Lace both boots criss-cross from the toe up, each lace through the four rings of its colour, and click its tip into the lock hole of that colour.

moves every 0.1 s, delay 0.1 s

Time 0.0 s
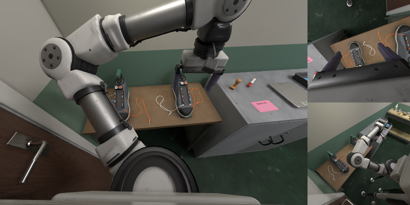C551 R534565318499600500400499501110e448534309

hold
B500497502
B501490506
B503481511
B504473515
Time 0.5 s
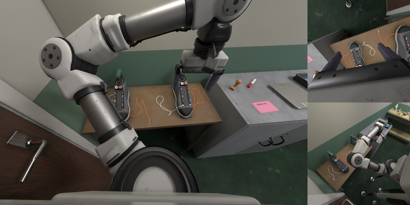C551 R534565318500600500400500501110e449534309

B505467519
B505463521
B505464521
B505467519
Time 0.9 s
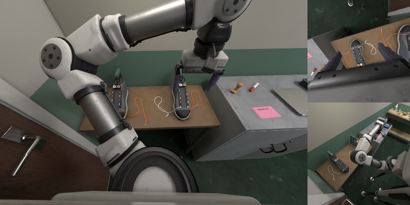C551 R534565318499600500400499501110e448534309

B504474516
B503482511
hold
hold
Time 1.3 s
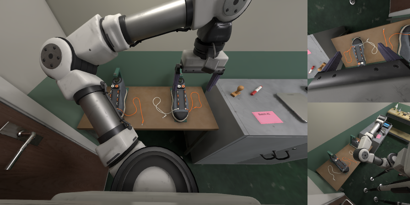C551 R533565318499600500400499501110e448534309

hold
hold
hold
hold
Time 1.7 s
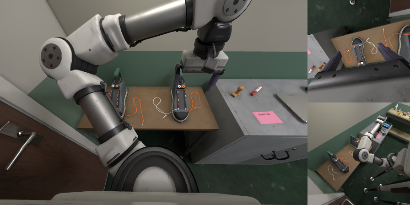C551 R534565318499600500400499501110e448534309

hold
R490504503500499500460
R479507505500498500460
R471510507500498500460
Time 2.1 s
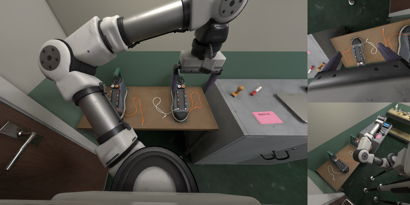C551 R529566319499600499400499500110e445536308

R468511508500498500500
R459514511500496500460e468517475
R448518514500495500460e461513460
R442520515500495500460e461506449
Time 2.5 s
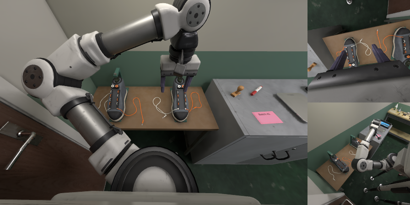C551 R510573324500600499400500494054e432543297

R441520514500496501460e467508451
R442520515501496501468e473506451
R442520515501495501500e478509456
R442520515500495500500e483503456
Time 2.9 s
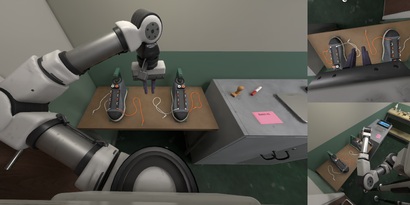C551 R489580330500600500401500488015e420547277

R442520515500495500500e487505461
R442520515500495501500e489511470
R443520515501495501500e491513476
R443520515501495501500e494503474
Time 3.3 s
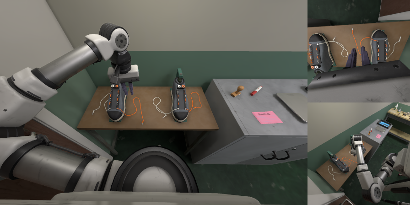C551 R465589336500600499402500481015e415550264

R442520514500495501500e496502479
R442519514500495501500e496509487
R442520515500495500500e495515493
R443520516501495500500
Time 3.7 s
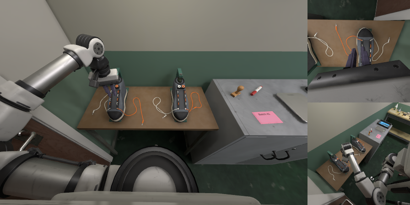C551 R438598342501600499404500473015e413554257

R443520516501495501500
R443521515500496501500
R443522515500496501500
R446526515500495501500
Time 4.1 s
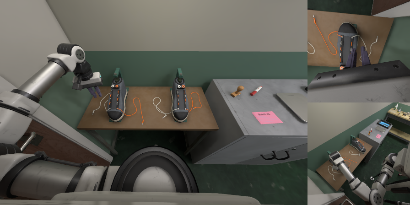C551 R417606347501600499405500468015e412560258

R450531514501495501500
R457540513501495501500
R463547511500495501500
R470549510500495500500
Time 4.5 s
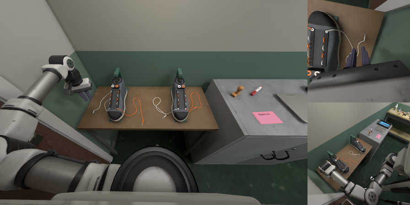C551 R398621352500600500408500461015e411568263

R476547509501496500500
R482540507501497501500
R487531505
R493518504
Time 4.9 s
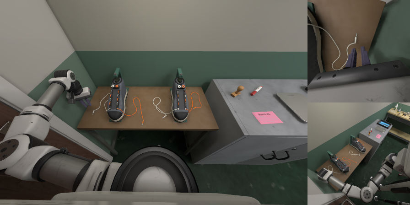C551 R390638354500600500410500457015e412576267

R497508502500500500500
R500501501
hold
hold
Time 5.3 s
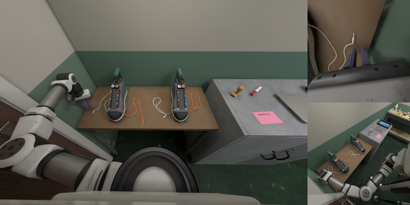C551 R389640355500600500410500457015e412577267

hold
R507507494500501500508
R514514488500503500500
R515519487500505500500
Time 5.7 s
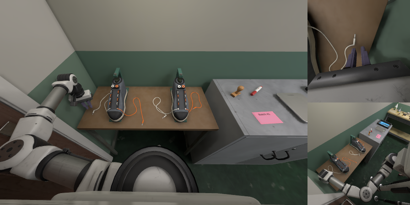C551 R392643352500600500409500459015e411579264

R511518492500505500500
R505516496
R502511499
R500506499
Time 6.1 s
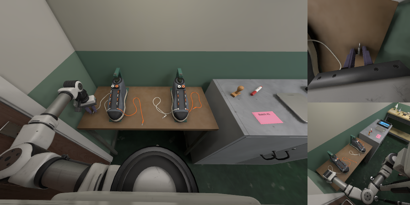C551 R395649350500600500407500463023e411582262

R500502500
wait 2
R500501500500500500477
R500500501
hold
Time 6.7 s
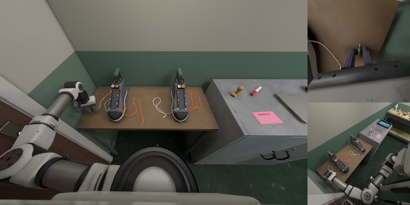C551 R395650350500600500407500463023e411582262

hold
hold
hold
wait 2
R507495493500504500500
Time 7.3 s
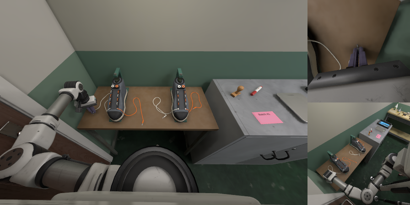C551 R395650351500600500407500463005e411582262

R516490485500507500500
R525490476500508500500
R530496471500507500500
R528502469500507499500
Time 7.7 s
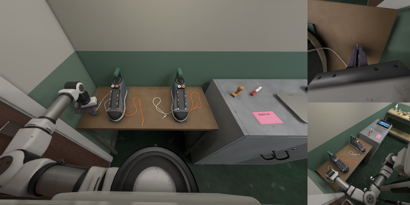C551 R402646344499600501404499471005e410579252

R521505470499506499500
R513507475499505499500
R507507481
R503505489
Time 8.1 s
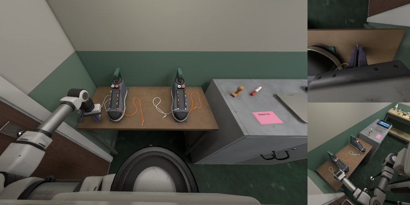C551 R410649331500600500402500479005e410580241

R501502496500500500510
hold
hold
hold
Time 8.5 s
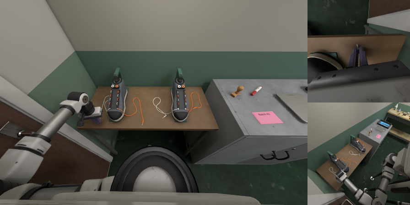C551 R410649330500600500402500479015e410580240

R500500501
R499500505
R498500510
R498501509
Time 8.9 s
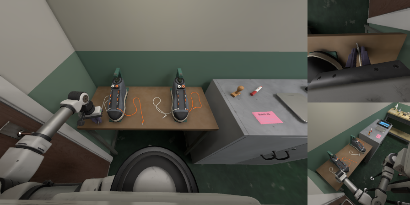C551 R410649333500600500402500479015e410580242

R499502505e500505505
R499501502
R499501502
hold
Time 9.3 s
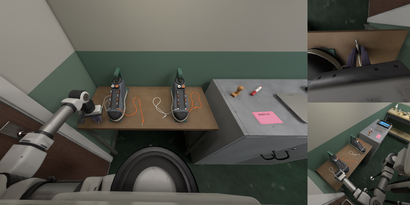C551 R410650334500600500402500479015e410581244

hold
hold
R500501500500500500485
hold
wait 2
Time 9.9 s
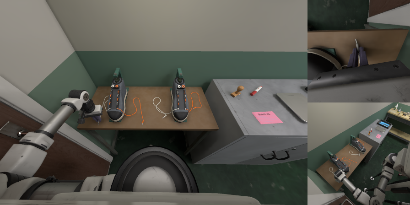C551 R410650334500600500402500479005e410581244

hold
hold
R500492500503495501500
R500476500508485501500
R500462501512474500500
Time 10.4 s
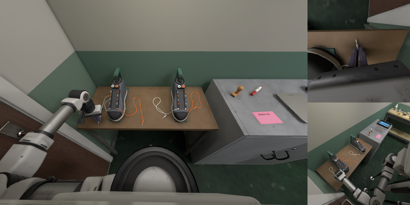C551 R410645334499600505405500470005e410580241

R501455501516466500500
R502456504517461500500
R503460507517459499500e503496479
R506466510517459497500e502499489
